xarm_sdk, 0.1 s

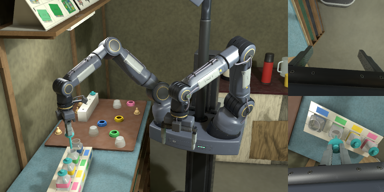R 453 -500 229, 0 0 -100, 65 76 0, 17. L 446 15 279, 0 0 -100, 0 100 0, 110. Base. Camera 1516 304 988, -84 -34 -41, -37 93 -1
right.set_servo_cartesian([452.9, -500.5, 228.7, -179.9, -0.2, 139.2])
right.set_gripper_position(131)
left.set_servo_cartesian([445.7, 14.5, 279.2, 179.9, -0.1, -180.0])
left.set_gripper_position(850)
base.move(0.0, 0.0, 0.0)

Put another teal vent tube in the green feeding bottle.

right.set_servo_cartesian([452.8, -500.0, 224.6, -180.1, 0.0, 139.2])
right.set_gripper_position(108)
left.set_servo_cartesian([445.2, 14.6, 279.4, 179.9, -0.1, -180.0])
